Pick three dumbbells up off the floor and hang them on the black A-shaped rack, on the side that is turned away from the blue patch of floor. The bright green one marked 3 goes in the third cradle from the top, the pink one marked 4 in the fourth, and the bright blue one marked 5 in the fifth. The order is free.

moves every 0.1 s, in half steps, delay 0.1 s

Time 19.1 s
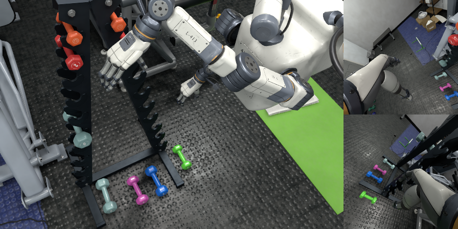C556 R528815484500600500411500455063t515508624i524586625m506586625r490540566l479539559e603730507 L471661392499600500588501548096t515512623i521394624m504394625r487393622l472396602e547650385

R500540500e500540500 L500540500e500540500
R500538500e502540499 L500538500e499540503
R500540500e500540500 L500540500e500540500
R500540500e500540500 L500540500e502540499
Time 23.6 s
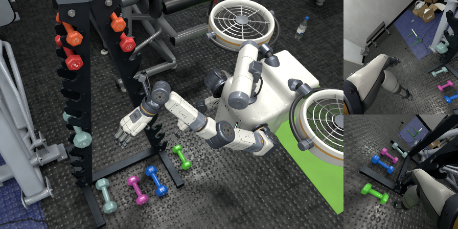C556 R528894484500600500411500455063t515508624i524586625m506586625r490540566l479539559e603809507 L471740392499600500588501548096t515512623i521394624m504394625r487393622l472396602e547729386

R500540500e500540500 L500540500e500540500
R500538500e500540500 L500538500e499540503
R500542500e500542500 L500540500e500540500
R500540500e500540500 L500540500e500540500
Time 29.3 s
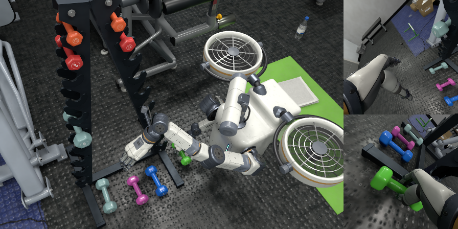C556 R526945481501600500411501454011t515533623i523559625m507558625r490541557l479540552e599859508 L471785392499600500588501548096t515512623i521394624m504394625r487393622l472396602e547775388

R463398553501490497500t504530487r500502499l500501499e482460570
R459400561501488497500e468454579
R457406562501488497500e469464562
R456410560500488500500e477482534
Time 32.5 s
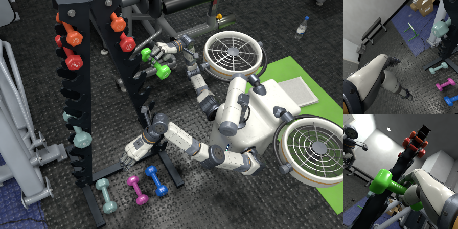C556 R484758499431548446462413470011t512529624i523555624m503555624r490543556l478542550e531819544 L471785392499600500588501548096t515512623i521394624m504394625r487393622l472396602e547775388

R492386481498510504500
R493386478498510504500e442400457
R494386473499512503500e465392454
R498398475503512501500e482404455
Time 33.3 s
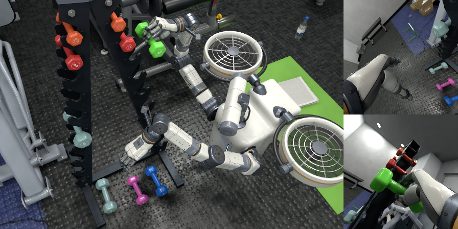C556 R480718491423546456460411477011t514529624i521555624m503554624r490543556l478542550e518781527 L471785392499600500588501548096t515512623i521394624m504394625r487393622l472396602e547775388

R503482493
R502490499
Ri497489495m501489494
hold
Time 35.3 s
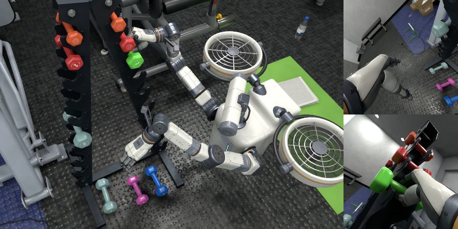C556 R458723477424550460454414478009t514531623i522554624m507555624r490543556l478542550e512784522 L471785392499600500588501548096t515512623i521394624m504394625r487393622l472396602e547775388

R503502501502500496500
hold
hold
hold
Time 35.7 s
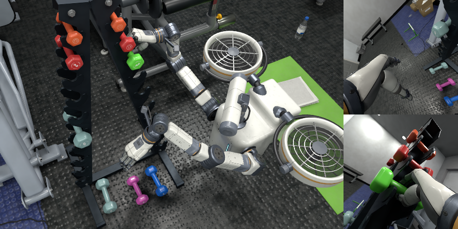C556 R459724477425552460453415477008t514531623i522554624m507555624r490543556l478542550e512784522 L471785392499600500588501548096t515512623i521394624m504394625r487393622l472396602e547775388

hold
R502496499t506533486m499491495e492504491
Re482506483
R502496499501498497500e482506481
Re484504484
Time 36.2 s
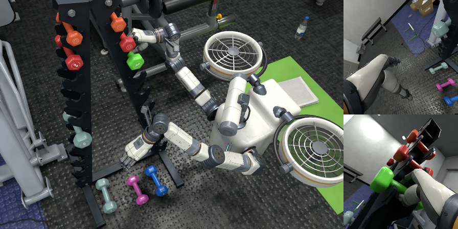C556 R459724477425552460453415477007t514532623i522554624m507554624r490543556l478542550e509784520 L471785392499600500588501548096t515512623i521394624m504394625r487393622l472396602e547775388

R499502498t504518494i499494497m499495497e491504489
R499504498500500500500t500501500i500499500m500499500
Rt500498500i500502500m500502500
R497504499t500496500i500504500m500504500
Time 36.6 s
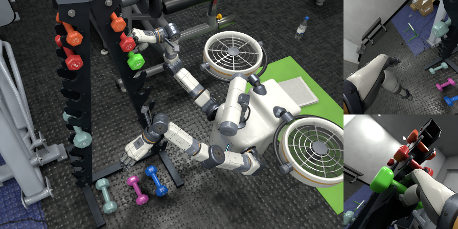C556 R459724477424552460454414477008t514532623i522555624m507555624r490543556l478542550e508785519 L471785392499600500588501548096t515512623i521394624m504394625r487393622l472396602e547775388

Rt501492500i500511500m501513500r500499502l500499502
R497504499t501478500i501522501m500523500r500498504l500498506
R501500502t501478500i501526501m499524501r500497505
R509492506t501485501i501520501m498519501r500499506l500499507
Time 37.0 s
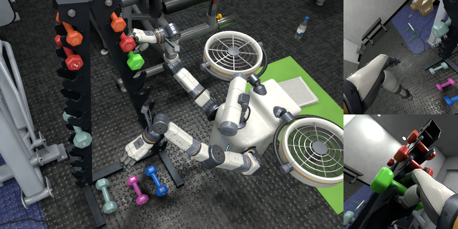C556 R459724477425552460453415477040t514517624i523571625m508572624r490542558l478540554e508785519 L471785392499600500588501548096t515512623i521394624m504394625r487393622l472396602e547775388

R521480513t501495500l501499507
R537470519r500500504l501499503
R558468529t500501500m500501500
R579470539500498500500r500500502
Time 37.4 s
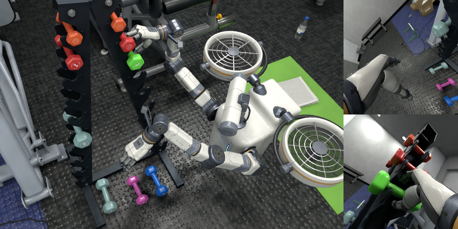C556 R465720481425552460453415477064t515507624i524586625m506586625r490541564l479539560e512780519 L471785392499600500588501548096t515512623i521394624m504394625r487393622l472396602e547775388

R585496549500488500500e522494519
R585546556500472500500r500500501e511542545
R572590561501462502500e508586567
R555612554501456502500
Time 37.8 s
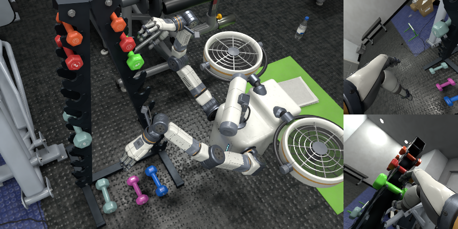C556 R484724492431552450457415471063t515508624i524586625m506586625r490541566l479539560e515788528 L471785392499600500588501548096t515512623i521394624m504394625r487393622l472396602e547775388

R545624547501456502500
R535622534501462502500
R528626527500468500500
R518630519502472499500
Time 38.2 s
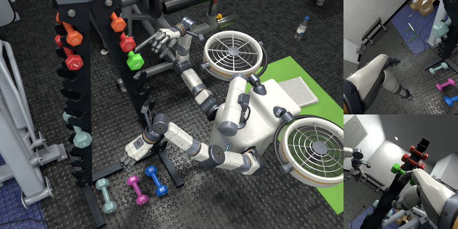C556 R493751500448552433468415459063t515508624i524586625m506586625r490540566l479539560e530816543 L471785392499600500588501548096t515512623i521394624m504394625r487393622l472396602e547775388

R510638515502476499500
R504642509502482499500e585598498
R499642503503488498500e575590486
R501640494505490497500e563582475
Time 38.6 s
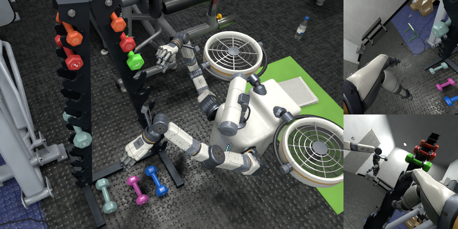C556 R495781502459553426474415453063t515508624i524586625m506586625r490540566l479539560e549838544 L471785392499600500588501548096t515512623i521394624m504394625r487393622l472396602e547775388

R507640488507492496500e560576467
R512638482510496493500e561568462
R515636476513498494500e559562456
R519636471514500493500e565556450
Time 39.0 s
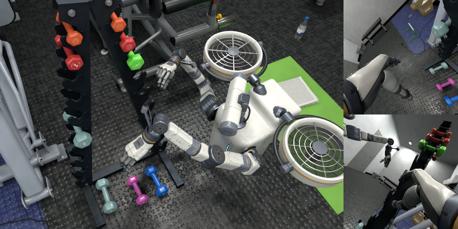C556 R497812499465558427474419448063t515508624i524586625m506586625r490540566l479539560e563854535 L471785392499600500588501548096t515512623i521394624m504394625r487393622l472396602e547775388

R523634466516504492500e569548445
R529634461518506491500e572542438
R530628458519506489500e571532433
R531628456521506488500e569522430
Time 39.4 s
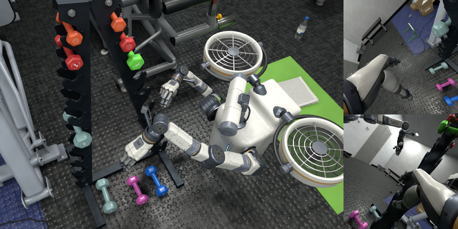C556 R503842491466568435468427440063t515508624i524586625m506586625r490540566l479539560e578864521 L471785392499600500588501548096t515512623i521394624m504394625r487393622l472396602e547775388

R531630453520506487500e567516427
R527630451522508486500
R523630448524508486500e556498436
R518628447525508483500e555476471
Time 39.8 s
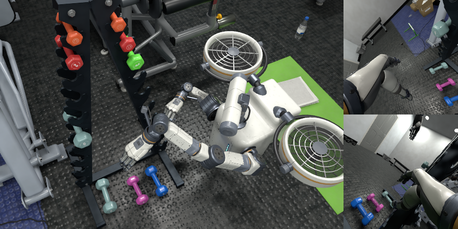C556 R509871480469580448459440432063t515508624i524586625m506586625r490540566l479539560e593866505 L471785392499600500588501548096t515512623i521394624m504394625r487393622l472396602e547775388

R508626447527510482500e539466505
R493628442532514479500e511482517
R476620439532518476500e477506520
R461608435527524479500e455532504
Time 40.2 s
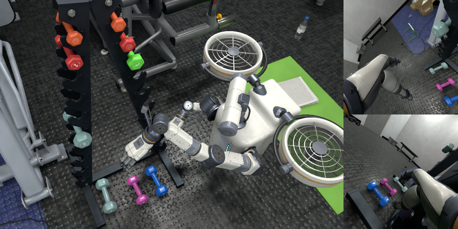C556 R510896470477591466447459426063t515508624i524586625m506586625r490540566l479539560e597862506 L471785392499600500588501548096t515512623i521394624m504394625r487393622l472396602e547775388

R450598432524528482500e445556457
R440596427523530480500e432568427
R434592426522532478500e420560423
R438580436518532483500e422544437
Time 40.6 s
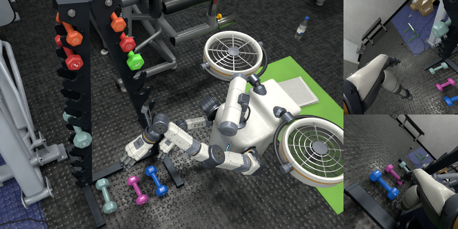C556 R498921453489599489426484434063t515508624i524586625m506586625r490540566l479539560e581876495 L471785392499600500588501548096t515512623i521394624m504394625r487393622l472396602e547775388

R446566447514528486500e427532452
R455552458509522489500e437522463
R467536472507516493500e453512473
R480522484504510495500e470506487
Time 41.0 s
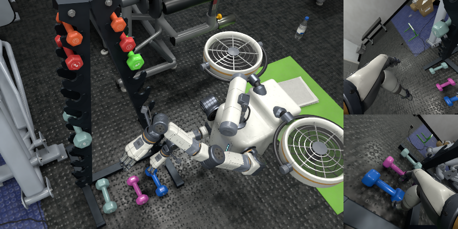C556 R488934442499600499415498448063t515508624i524586625m506586625r490540566l479539560e567881486 L471785392499600500588501548096t515512623i521394624m504394625r487393622l472396602e547775388

R488510493503506498500e482502498
R494504499
R498502501500500500500
R500500500
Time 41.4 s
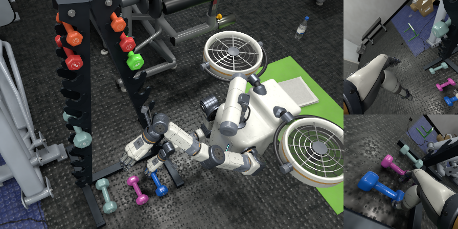C556 R486936440500600501413501451063t515508624i524586625m506586625r490540566l479539560e565881485 L471785392499600500588501548096t515512623i521394624m504394625r487393622l472396602e547775388

hold
R502504499t500505500i500495500m500495500
R502522492500502500500e496502501
R503544483t500505500i500495500m500495500e486502504
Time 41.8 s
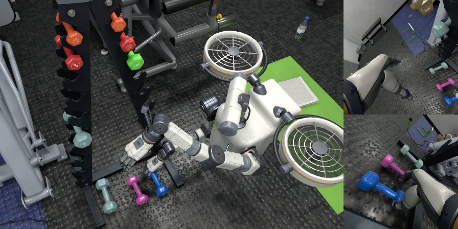C556 R486937440500600500413500451059t515510624i523584625m506584625r490540566l479539560e564881485 L471785392499600500588501548096t515512623i521394624m504394625r487393622l472396602e547775388

R503562483499502503500t500504500i500495500m500495500e478502507
R502572484499504503500t500504500i500495500m500495500e472502504
R503568491t500504500i500495500m500495500e471502503
R501552494t500504500i500495500m500495500e474500501
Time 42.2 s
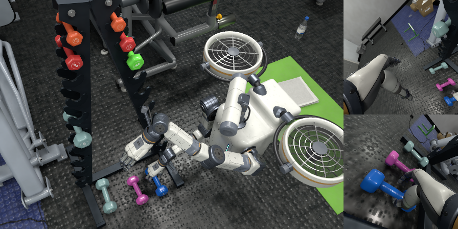C556 R486951436500600500412500453048t515515624i523577625m506578625r490540566l479539560e558881486 L471785392499600500588501548096t515512623i521394624m504394625r487393622l472396602e547775388

R502536499t500504500i500495500m500495500e479500502
R500520500t500504500i500495500m500495500e487500502
R498510501t500504500i500495500m500495500
Rt500504500i500495500m500495500
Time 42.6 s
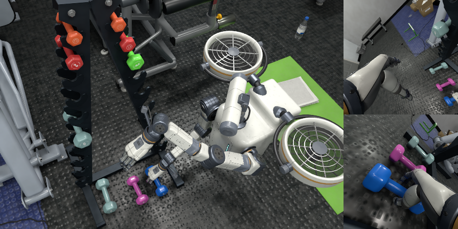C556 R487959435500600500412500453037t515519624i523571625m506572625r490540566l479539560e555881486 L471785392499600500588501548096t515512623i521394624m504394625r487393622l472396602e547775388

Rt500504500i500495500m500495500
Rt500504500i500495500m500495500
Rt500504500i500495500m500495500
Rt500504500i500495500m500495500
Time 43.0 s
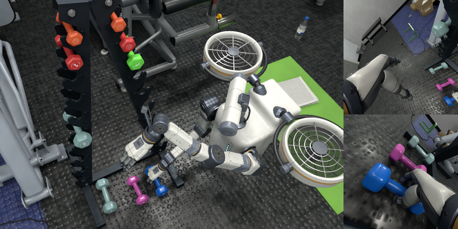C556 R486959435500600500412500453027t515524624i523565626m506565625r490540566l479539560e555881486 L471785392499600500588501548096t515512623i521394624m504394625r487393622l472396602e547775388

Rt500505500i500494500m500495500
Rt499500500i500494500m500495500
Rt500499500i500494500m500495500
Rt500508498i500496498m500497498
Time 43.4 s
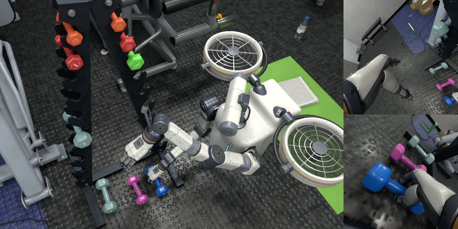C556 R486958435500600500412499453020t515525625i524560626m506560626r490540566l479539560e555881486 L471785392499600500588501548096t515512623i521394624m504394625r487393622l472396602e547775388

Rt502523494i498492496m499492496r500500498l500501498
Rt503534488i497486494m499488493r500500497l501500497
Rt504534486i497484493m499485492l501500497
Ri497483493m499484492r500500497l501500497
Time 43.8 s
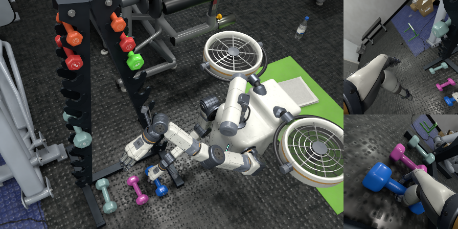C556 R487959435500600500412500453015t515529624i523559625m506559625r490540563l479539557e555881486 L471785392499600500588501548096t515512623i521394624m504394625r487393622l472396602e547775388

Rr500500497
Rl500500498
Rr500500497l500500498
hold
R497494499r500501497l500501498
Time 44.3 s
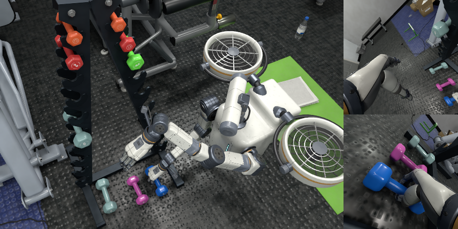C556 R487959435500600500412500453014t515530624i523559625m505559625r490540560l479539554e555881486 L471785392499600500588501548096t515512623i521394624m504394625r487393622l472396602e547775388

R497482499e497498514
R498468501e496496527
R501444504m500484492r499501498l500501498e500494543
R505422504499502503500e511492548
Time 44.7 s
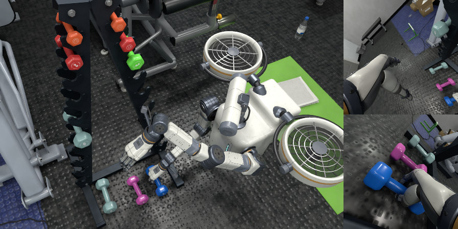C556 R488957437501600501412501453015t516530624i523561626m505559625r490541558l479540553e555881491 L471785392499600500588501548096t515512623i521394624m504394625r487393622l472396602e547775388

R528412513498504501500e533488550
R548394526500506500500e556484552
R564402539500506500500r500502499l500501500e569478553
R571422542498506501500e574470549
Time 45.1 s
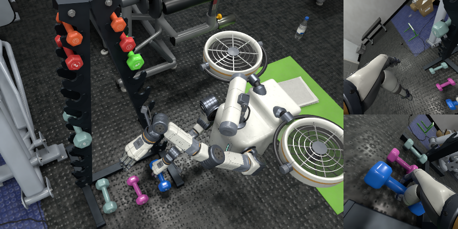C556 R495943441501600501410502456015t516530624i523561626m505559626r490542556l478541551e562879499 L471785392499600500588501548096t515512623i521394624m504394625r487393622l472396602e547775388

R581450549499508498500e579462546
R578452552499508498500e579452546
R572450558e566440552
R564452568499500498500e554430563
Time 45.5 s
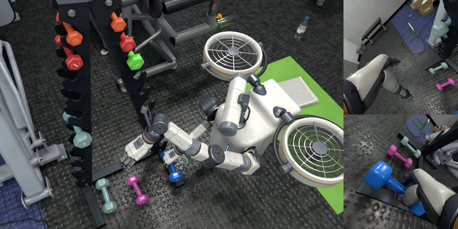C556 R515932454503600501408503461015t517531624i523561626m505559626r490543555l478542551e583867513 L471785392499600500588501548096t515512623i521394624m504394625r487393622l472396602e547775388

R549450580501496497500e529420577
R532444587499492496500e501410588
R506440592501486497500e467402599
R487442585499482496500e466412578 Le501498497
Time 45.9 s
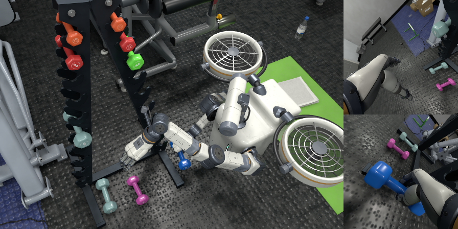C556 R525924473506600503410507458015t517530624i523561626m505559626r490543555l478542551e586848532 L471785392499600500588501548096t515512623i521394624m504394625r487393622l472396602e547775389

R481450561499484496500e518456512
R482458538497488499500e546494472
R486464529497490502500e536502471
R486464529498492501500e524500482
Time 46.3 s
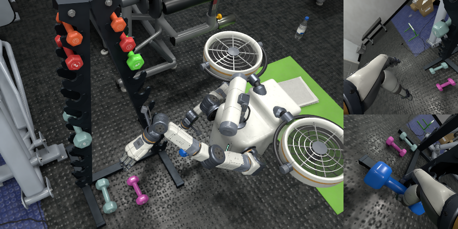C556 R522917486507600504415508448015t516531623i523561626m505560626r490543555l478542551e591843531 L471785392499600500588501548096t515512623i521394624m504394625r487393622l472396602e547775388

R486464529498492501500e513500487
R478446539494490506500e514498486
R468422553491488511500e519496485
R464402555487488516500e514494488
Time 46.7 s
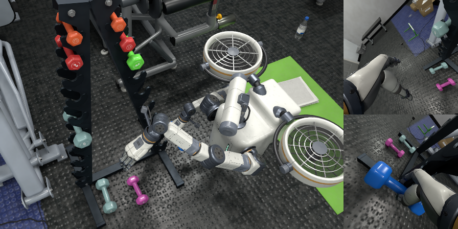C556 R517910494504600503419505442015t516531623i523561626m505560626r490543555l478542551e596843528 L471785392499600500588501548096t515512623i521394624m504394625r487393622l472396602e547775388

R463394549484490520500e509502489
R464388540481494522500e502522482
R465384538479496523500e493542476
R469388530478496524500e480554477
